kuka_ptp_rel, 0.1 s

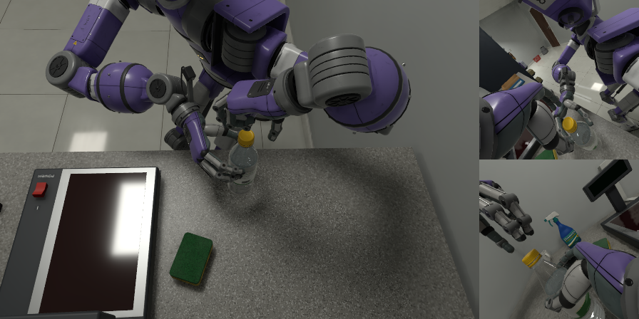R joints 95 -6 -84 114 -161 44 -51, 255 351 1046, -48 84 -26, 87 50 0, 62, tips 16 8 125, 22 83 126, 4 86 126, -12 84 122. L joints 126 101 -48 112 141 -107 -37, 253 361 1162, 0 0 -100, -32 95 0, 70, tips 15 -4 124, 24 -89 125, 7 -89 125, -10 -41 66. Torso joints 372. Camera 537 556 1638, -40 -30 -87, -67 74 6

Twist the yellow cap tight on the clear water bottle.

R: GRIP(87.1)
R: SET_thumb({thumb_x -0.2, thumb_y -5.3, thumb_z -0.5})
R: SET_index({index_x 0.4, index_y 5.4, index_z 0.0})
R: SET_middle({middle_x 0.0, middle_y 5.3, middle_z 0.0})
R: SET_ring({ring_x 0.0, ring_y 5.4, ring_z 0.0})
L: PTP_REL {A1 0.11, A2 0.13, A3 1.14, A4 -0.94, A5 -0.57, A6 -0.78, A7 1.56}
L: GRIP(69.8)
